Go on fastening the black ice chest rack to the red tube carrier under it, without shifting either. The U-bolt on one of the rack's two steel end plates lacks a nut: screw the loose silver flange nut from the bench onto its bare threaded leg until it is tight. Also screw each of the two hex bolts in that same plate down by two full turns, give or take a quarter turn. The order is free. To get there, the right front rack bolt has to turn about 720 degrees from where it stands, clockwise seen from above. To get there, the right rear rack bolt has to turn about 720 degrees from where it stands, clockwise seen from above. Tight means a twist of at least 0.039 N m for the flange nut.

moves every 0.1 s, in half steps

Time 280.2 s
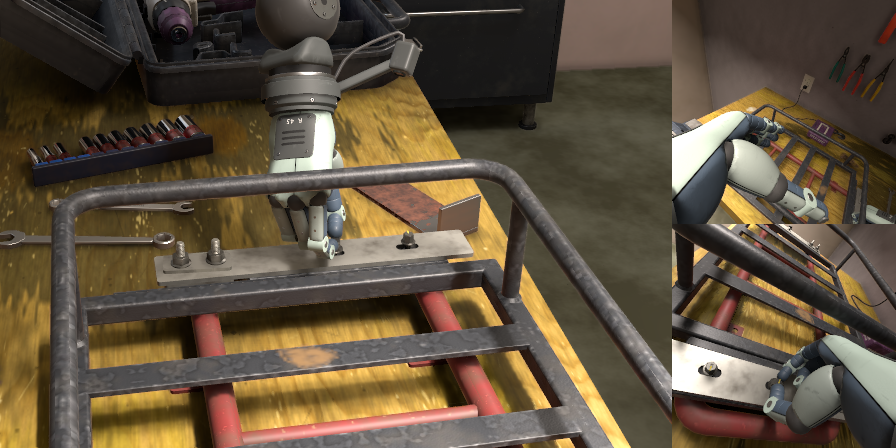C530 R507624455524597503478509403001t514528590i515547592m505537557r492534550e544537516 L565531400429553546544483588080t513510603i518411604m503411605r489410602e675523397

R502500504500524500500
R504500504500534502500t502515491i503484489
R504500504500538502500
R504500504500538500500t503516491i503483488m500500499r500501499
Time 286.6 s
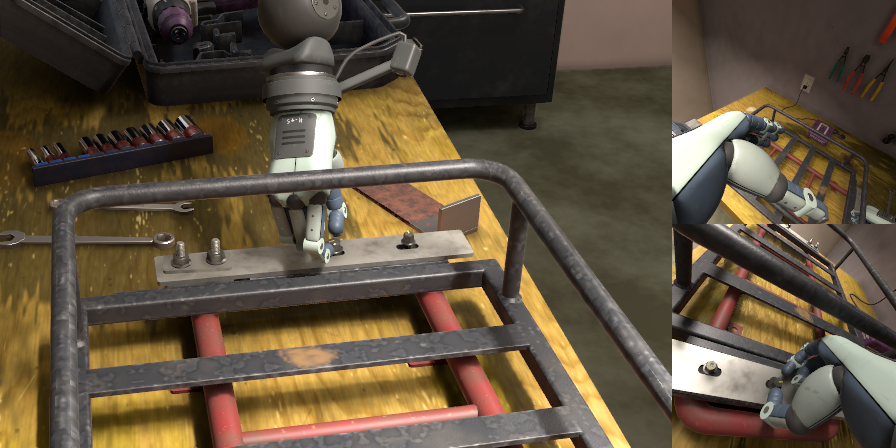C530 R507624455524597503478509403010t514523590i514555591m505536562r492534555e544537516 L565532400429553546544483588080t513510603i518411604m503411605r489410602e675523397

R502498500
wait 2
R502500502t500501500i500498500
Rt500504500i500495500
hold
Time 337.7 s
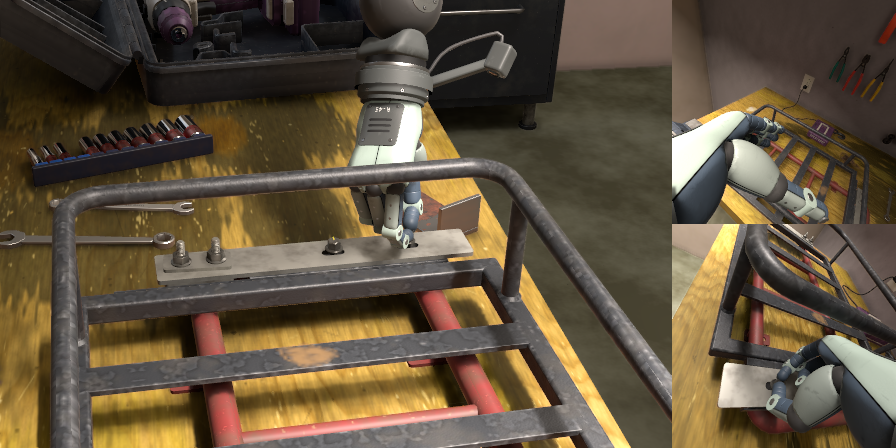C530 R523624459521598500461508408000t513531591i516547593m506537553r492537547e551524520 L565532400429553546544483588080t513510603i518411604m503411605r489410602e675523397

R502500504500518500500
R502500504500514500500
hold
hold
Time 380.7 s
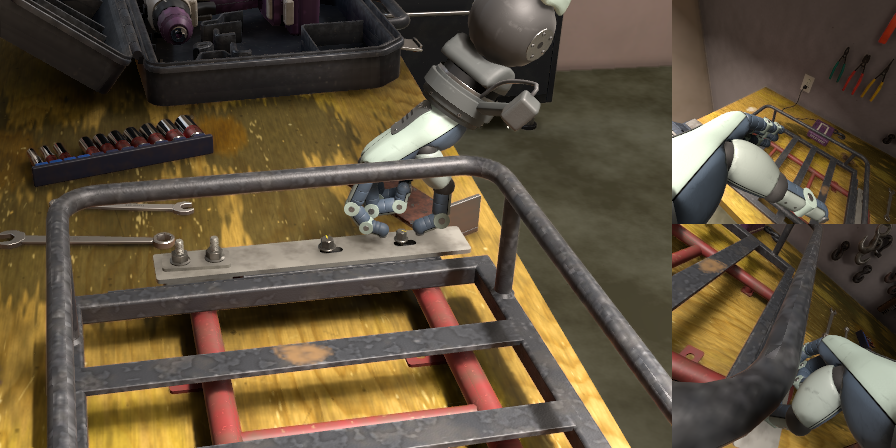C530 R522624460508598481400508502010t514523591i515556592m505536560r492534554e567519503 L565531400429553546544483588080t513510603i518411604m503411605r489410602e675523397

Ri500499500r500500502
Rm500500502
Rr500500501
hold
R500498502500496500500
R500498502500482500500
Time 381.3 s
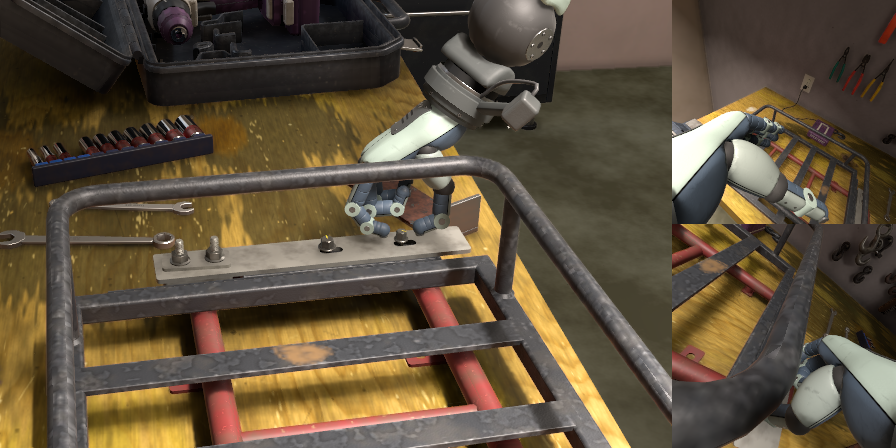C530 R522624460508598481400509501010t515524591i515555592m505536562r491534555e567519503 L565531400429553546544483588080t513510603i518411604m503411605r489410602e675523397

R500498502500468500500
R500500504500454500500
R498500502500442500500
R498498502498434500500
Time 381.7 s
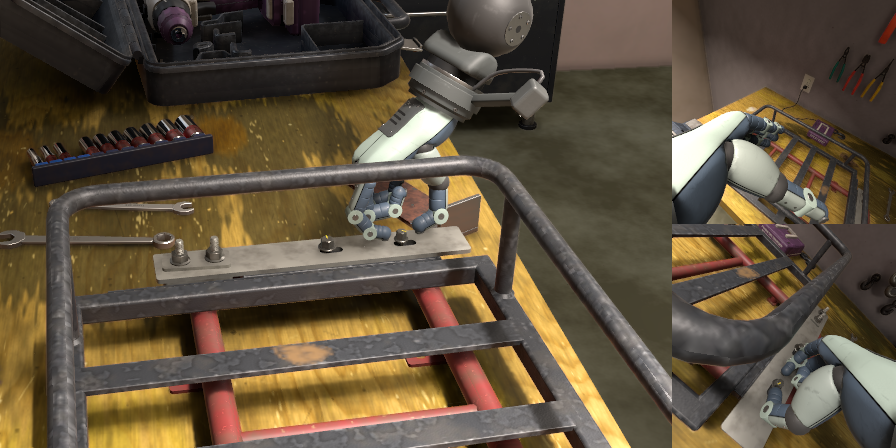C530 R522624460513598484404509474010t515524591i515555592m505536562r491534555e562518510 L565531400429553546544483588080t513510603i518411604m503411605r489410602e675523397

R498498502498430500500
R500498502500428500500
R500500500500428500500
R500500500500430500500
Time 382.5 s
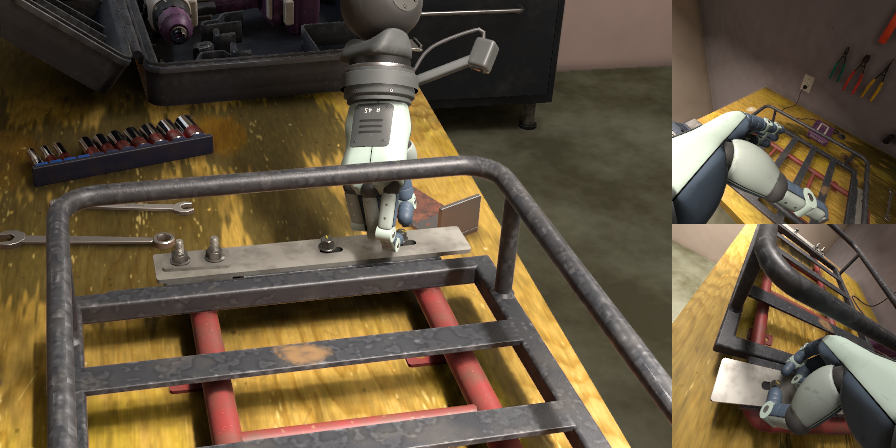C530 R522624459521598503477508403010t515524591i515555592m505536562r491534555e549527521 L565531400429553546544483588080t513510603i518411604m503411605r489410602e675523397

R502498502500476500500
R502498502500488500500
hold
hold
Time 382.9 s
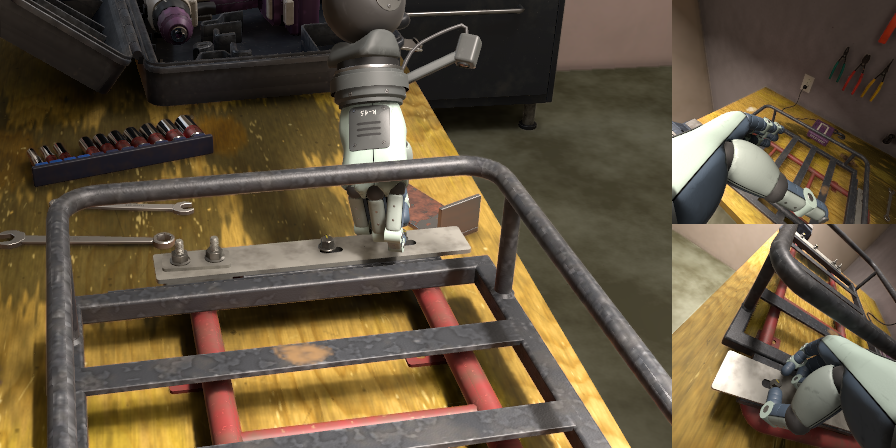C530 R522624460520598506488508401010t515524591i515555592m505536562r491534555e548528520 L565531400429553546544483588080t513510603i518411604m503411605r489410602e675523397

Ri500499500
R502500502t500504500i500496500
Rt500505500i501495500
Ri501495500
Ri501495500
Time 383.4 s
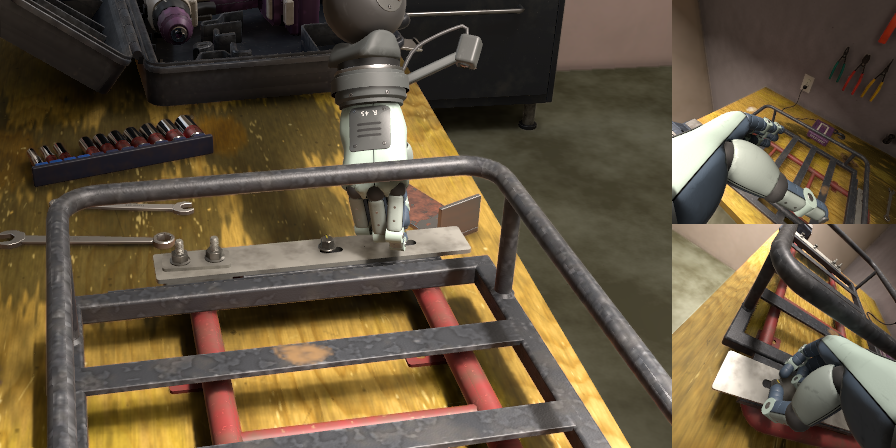C530 R522624460520598506488508401004t515527591i515551592m505536562r491534555e548528520 L565531400429553546544483588080t513510603i518411604m503411605r489410602e675523397

Ri500495500
Rt500501500i500495500
Rt500503500i501495500
Rt500504500i500500499
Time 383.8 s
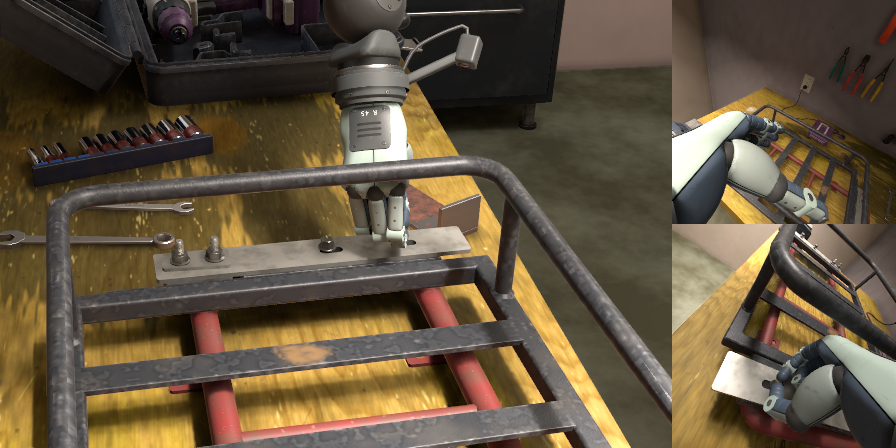C530 R522624459520598506488508401000t515529591i516546593m505536562r491534555e548528520 L565531400429553546544483588080t513510603i518411604m503411605r489410602e675523397

R502500504500502500500t500500499i500498498
R502500504500508500500t500504497i500495496m500500499r500500499
R502498504500514500500i501494497m500500498
R502498504500518500500r500500498
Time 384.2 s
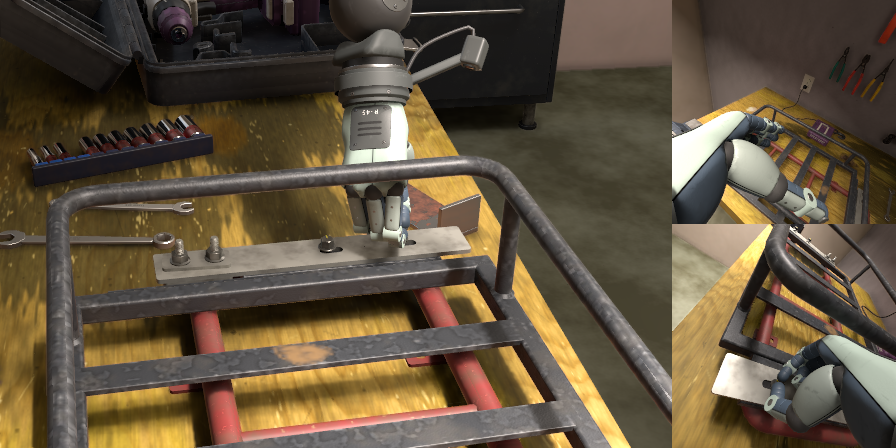C530 R522624460520598504480509402000t514530590i515546592m505537561r491534555e548527521 L565532400429553546544483588080t513510603i518411604m503411605r489410602e675523397

R502498504500516500500t501504498i501493497m500500498
R502498504500510500500t501505498
Rt501506497i501492496r500500499
Rm500500499
Rt502507496i502491495r500501499
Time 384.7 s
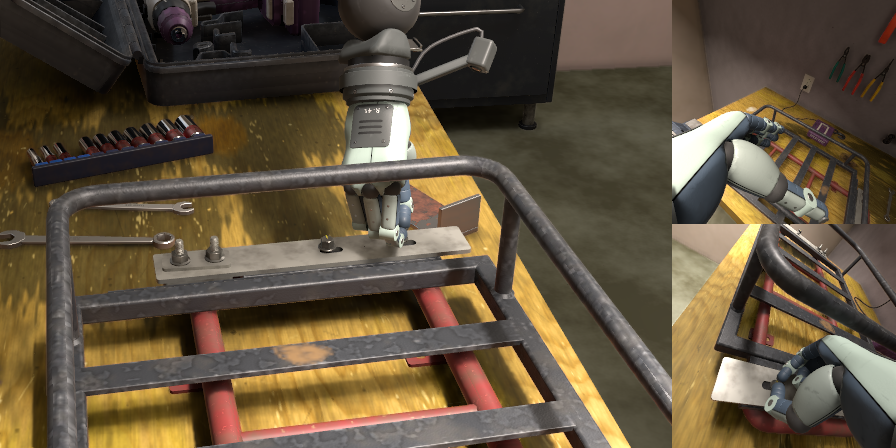C530 R522624460521598503474509404000t514530590i515546592m505537559r491534553e549526521 L565531400429553546544483588080t513510603i518411604m503411605r489410602e675523397

Rt502508496m500500499
Ri502490494m500500499
Rt501509495r500500499
Rt501510495i501489493m500500499
hold
Rt502511494i502488492
hold
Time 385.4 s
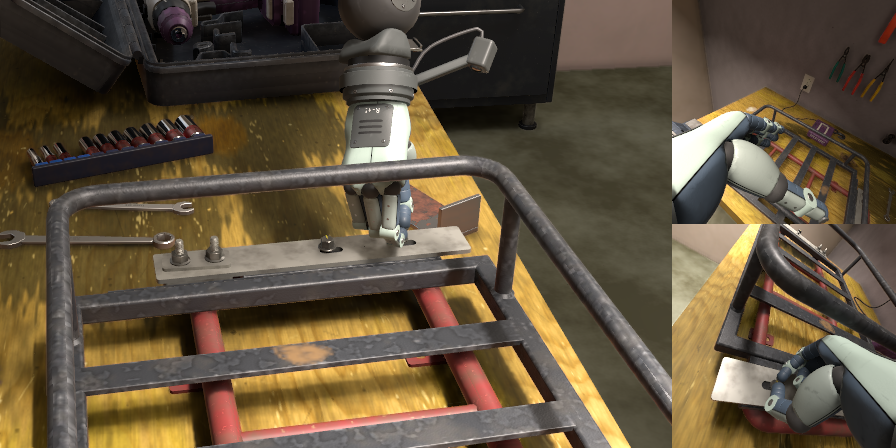C530 R522624460521598503474509404000t514530591i515546593m505537557r491535551e549526521 L565531400429553546544483588080t513510603i518411604m503411605r489410602e675523397

Rt503512493i503487491m500500499r500500499
hold
Rt503513492i503486490
hold
Rt503515491i504485489m500500499
hold
Rt503516490i504484488r500501499
hold
Rt503517490i504483487
hold
Rt504518489i505482486m500501499r500500499
hold
Rt504519488i505481485
hold
Rt504520486i505480483m500500499
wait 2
Rt504521485i505479482r500500499
hold
Rt505522484i506478481m500500499
hold
Rt505523482i506477479r500501499
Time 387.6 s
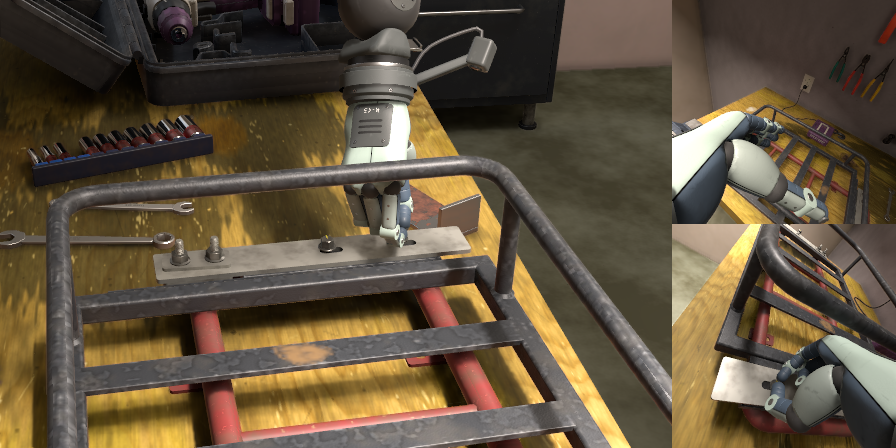C530 R522624460521598503474509404000t514530591i516546593m505538554r492535548e549526521 L565532400429553546544483588080t513510603i518411604m503411605r489410602e675523397

hold
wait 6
R502500504500514500500
R502500504500524500500
R502500504500516500500t505524482i506476478m500500499
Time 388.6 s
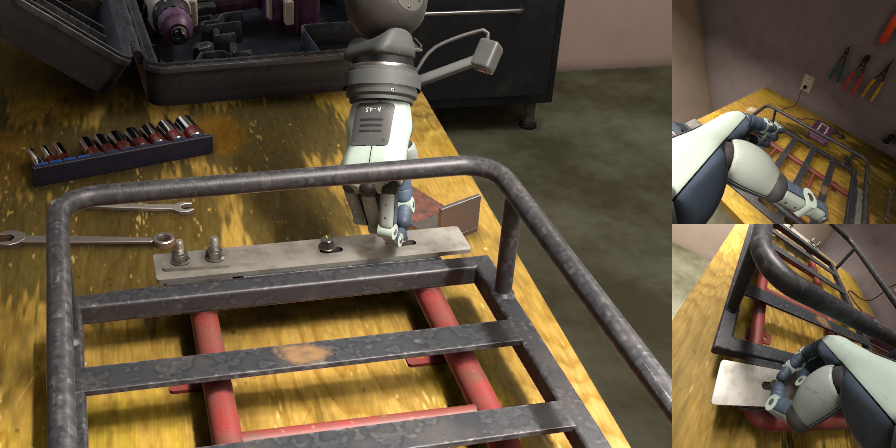C530 R522624460521598502468509406000t514530591i516546593m505538553r491536547e550525521 L565532400429553546544483588080t513510603i518411604m503411605r489410602e675523397

R502500504500506500500
hold
hold
R502500504500510500500
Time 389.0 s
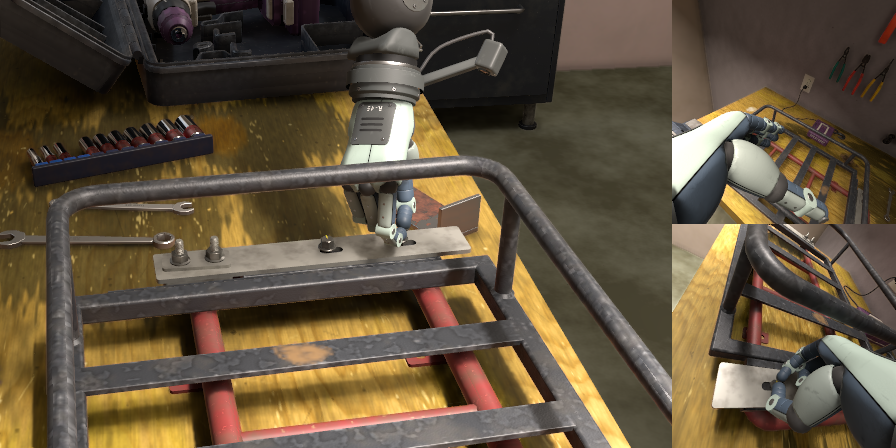C530 R522624460521598501463509407000t514531591i516546593m505538552r491536547e550525521 L565531400429553546544483588080t513510603i518411604m503411605r489410602e675523397

R502500504500518500500
R502500504500514500500
hold
hold
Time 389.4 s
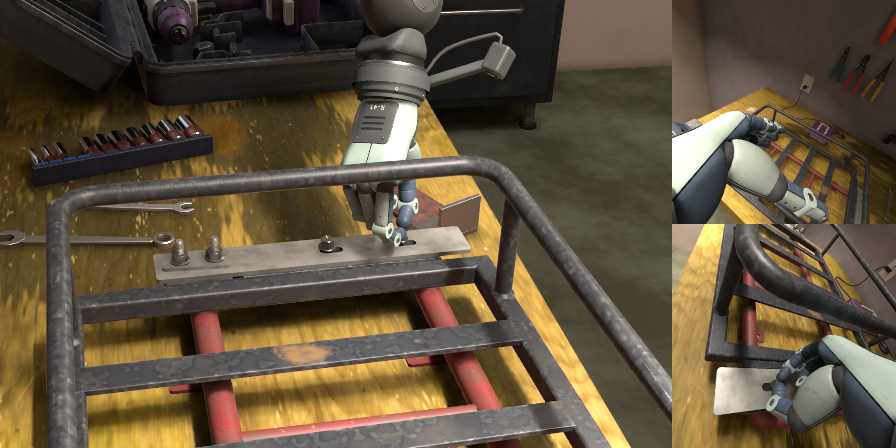C530 R522624460521598499455509411000t513531591i516546593m505538552r491536547e551524521 L565532400429553546544483588080t513510603i518411604m503411605r489410602e675523397

R502500504500510500500
R502500504500518500500
hold
R502500504500504500500
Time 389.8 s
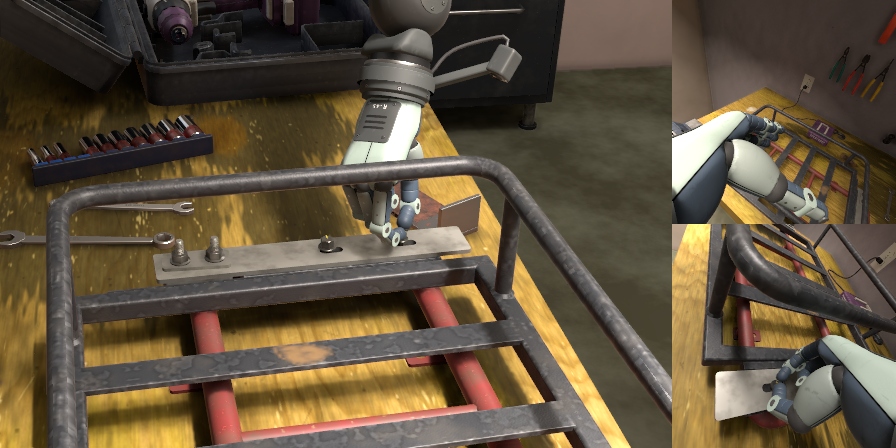C530 R522624460521598497449509415000t512531591i516546593m505538552r491536547e552523521 L565531400429553546544483588080t513510603i518411604m503411605r489410602e675523397

hold
hold
R502500504500512500500
R502500504500520500500
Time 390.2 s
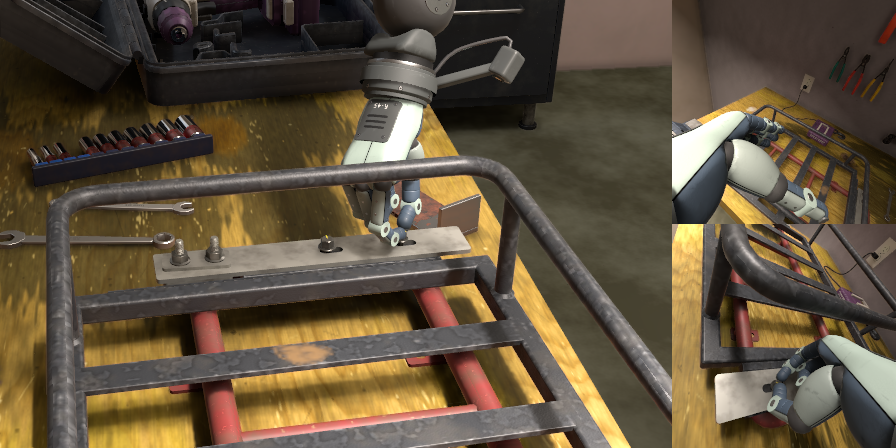C530 R522624460521598496444509418000t512531591i516546593m505538552r491536547e553522521 L565532400429553546544483588080t513510603i518411604m503411605r489410602e675523397

R502500504500516500500
Rt508524481i506476477
hold
hold
R502502504500486500500
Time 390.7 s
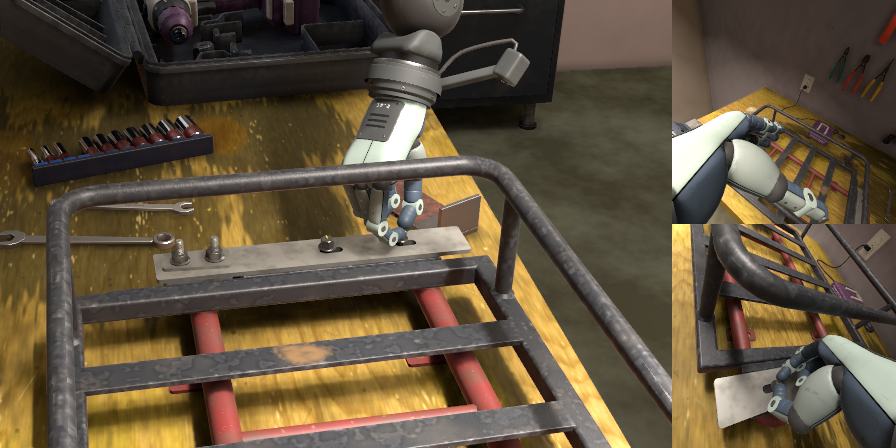C530 R522624460521598495440509420000t512531591i516547593m505538552r491536547e553522520 L565531400429553546544483588080t513510603i518411604m503411605r489410602e675523397

R500502504500472500500
R500502504500468500500
R500502504500470500500
R502502504500474500500
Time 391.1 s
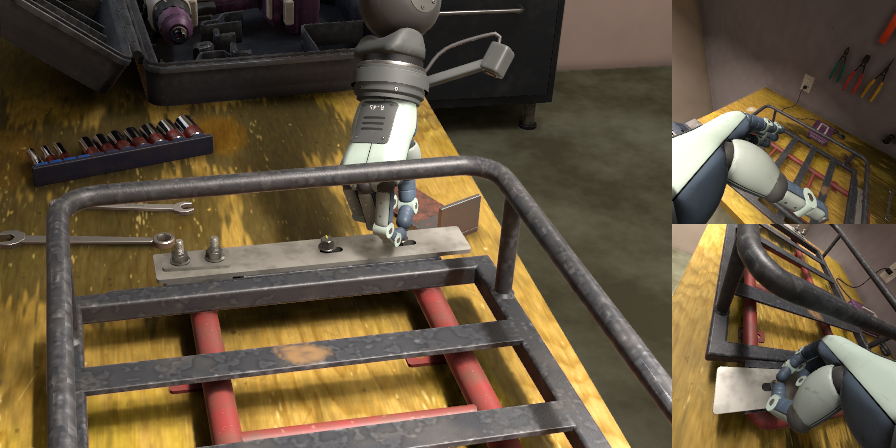C530 R522624460521598499456508410000t513531591i516546593m505538552r491536547e551524521 L565531400429553546544483588080t513510603i518411604m503411605r489410602e675523397

R502502504500480500500
hold
R502502504500496500500
hold
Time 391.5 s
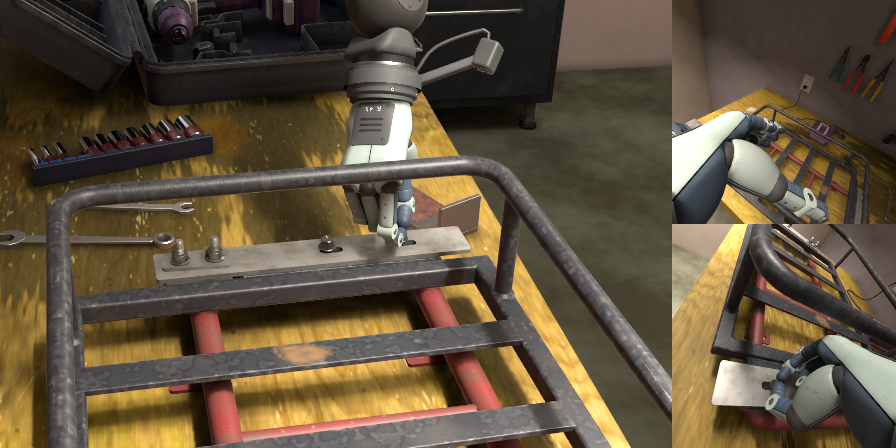C530 R522624460521598501467508406000t514531591i516546593m505538552r491536547e550525521 L565532400429553546544483588080t513510603i518411604m503411605r489410602e675523397

hold
R502502504500510500500
R502504504500518500500
R502504504500514500500
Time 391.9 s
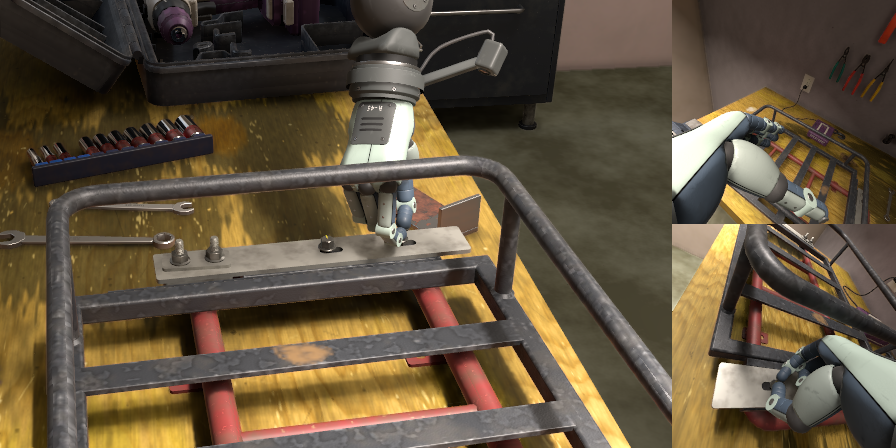C530 R522624460521598500461508408000t514531591i516546593m505538552r491536547e550525521 L565531400429553546544483588080t513510603i518411604m503411605r489410602e675523397

hold
Rt507524481
hold
hold
R502504504502510500500
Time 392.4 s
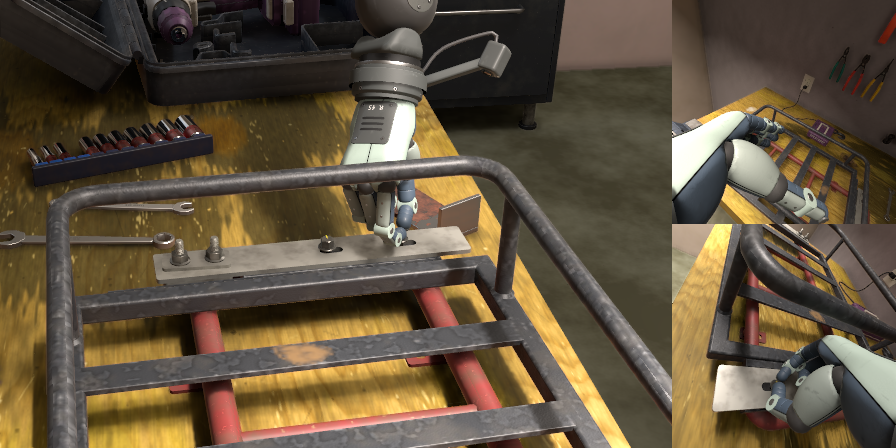C530 R522624460521598499459508409000t514531591i516546593m505538552r491536547e551524521 L565531400429553546544483588080t513510603i518411604m503411605r489410602e675523397

R502504504502518500500
R502504504500512500500
hold
R500504504500502500500
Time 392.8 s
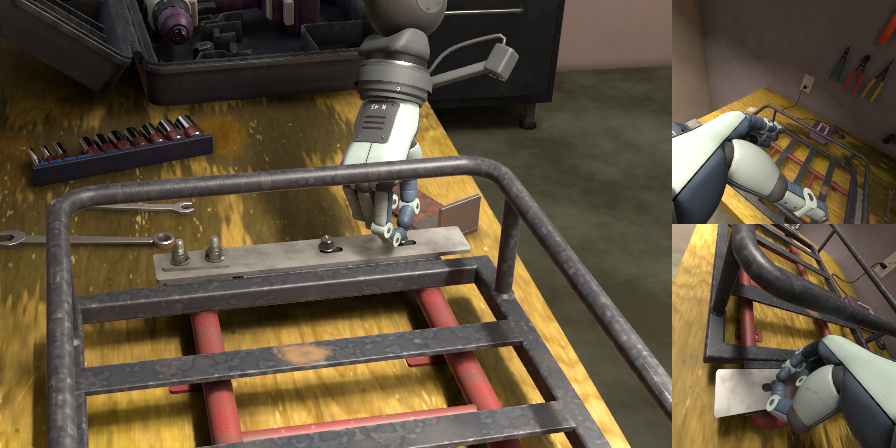C530 R522624460521598498452508413000t513531591i516546593m505538552r491536547e551523521 L565531400429553546544483588080t513510603i518411604m503411605r489410602e675523397

hold
hold
R500504504500508500500
R500504504500514500500
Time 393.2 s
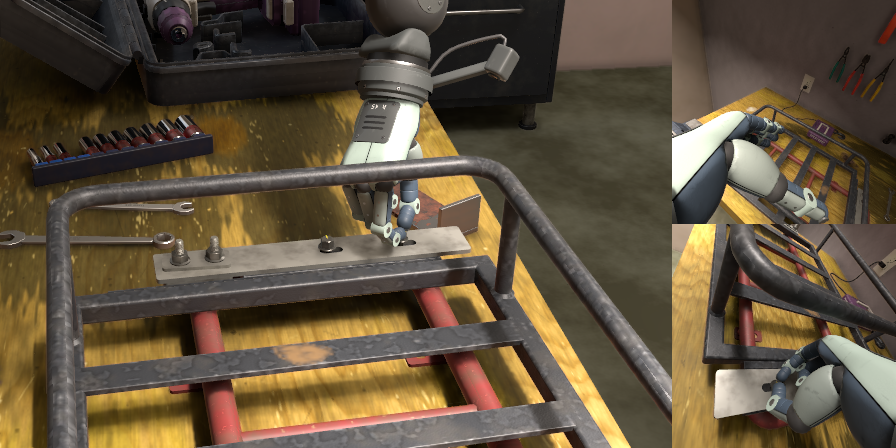C530 R522624460521598497450508414000t513531591i516546593m505538552r491536547e552523521 L565531400429553546544483588080t513510603i518411604m503411605r489410602e675523397

R500504504500512500500
hold
hold
R502504504502512500500
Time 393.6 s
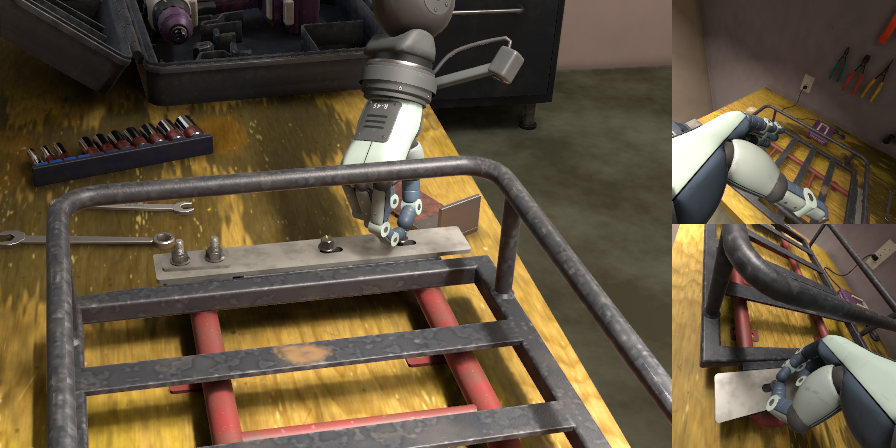C530 R522624460520598496446508416000t513531591i516546593m505538552r491536547e552523521 L565531400429553546544483588080t513510603i518411604m503411605r489410602e675523397

R502504504502522500500
R502504504500526500500t509524482
R502504506500530500500
R502504506500534498500
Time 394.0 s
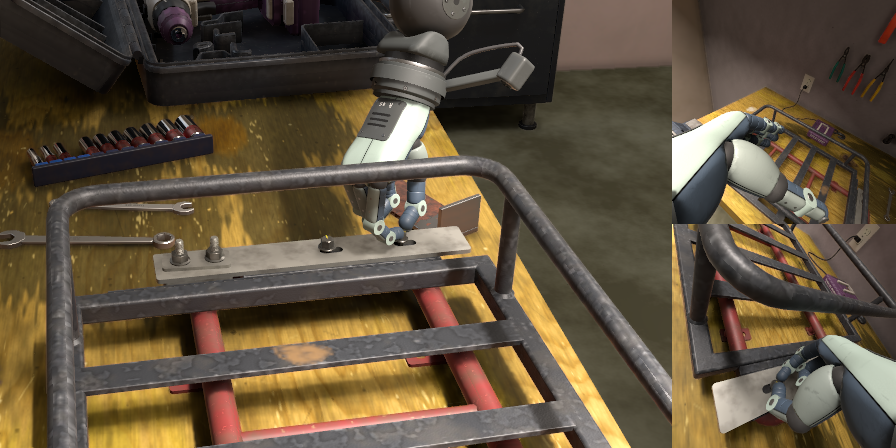C530 R522624460519598493434508426000t513531591i516546593m505538552r491536547e555521519 L565531400429553546544483588080t513510603i518411604m503411605r489410602e675523397

R502504504500538498500
R504504504500540500500
R504504504500540500500
R504504504502540498500
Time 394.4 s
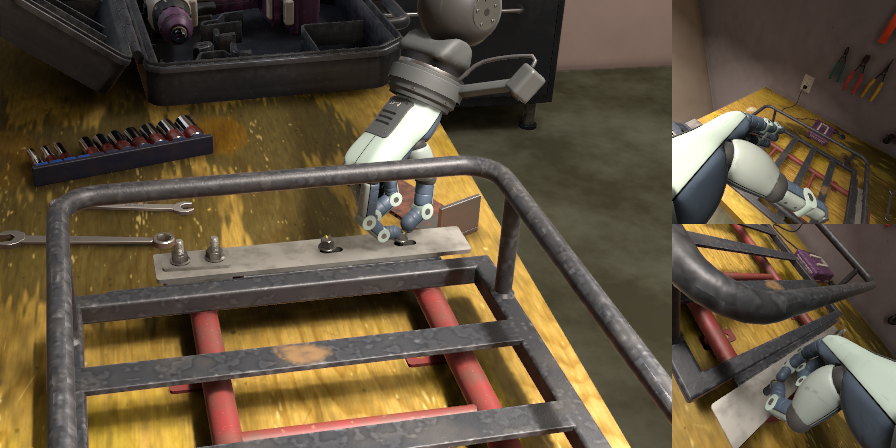C530 R521624460517598487414508450000t514530591i516546593m505538552r491536547e559519515 L565531400429553546544483588080t513510603i518411604m503411605r489410602e675523397

R504504504502538498500
R504504504500538500500
R504506504500540500500
R504506502500540500500
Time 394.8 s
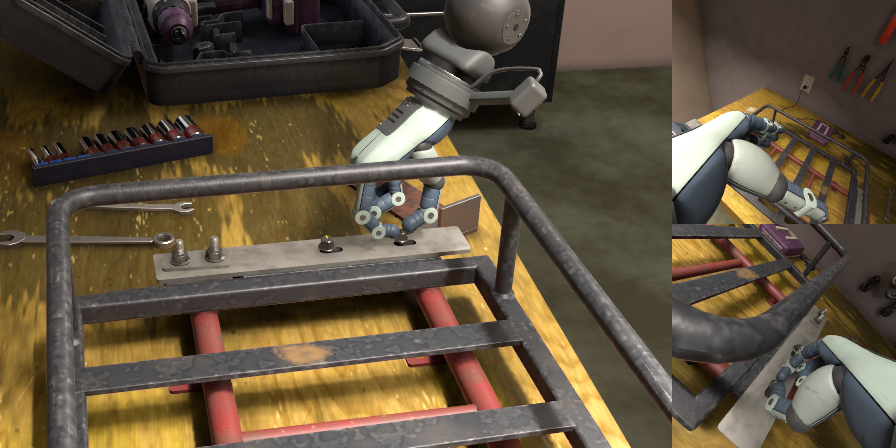C530 R521624460512598483403508476000t514530591i516546593m505538552r491536547e564518509 L565531400429553546544483588080t513510603i518411604m503411605r489410602e675523397

R504506502500538498500
R504506502500528498500
R504504502500518498500
hold
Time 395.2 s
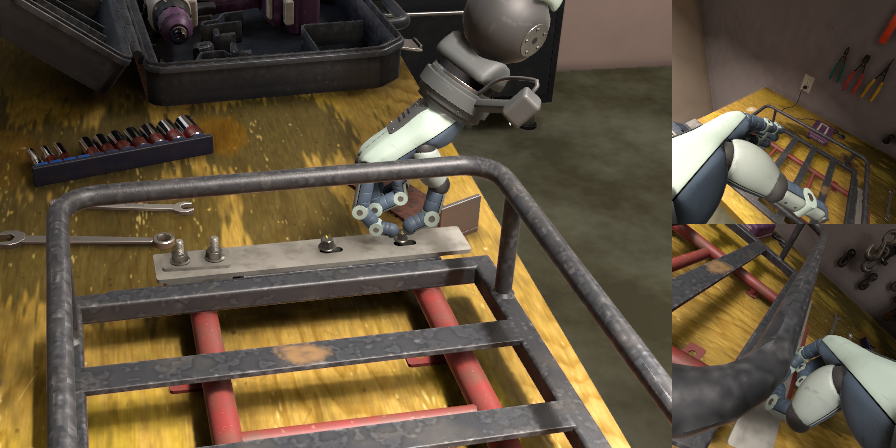C530 R521624460509598481400508496000t514530591i516546593m505538552r491536547e567519504 L565531400429553546544483588080t513510603i518411604m503411605r489410602e675523397

hold
R504504502500502500500
hold
hold
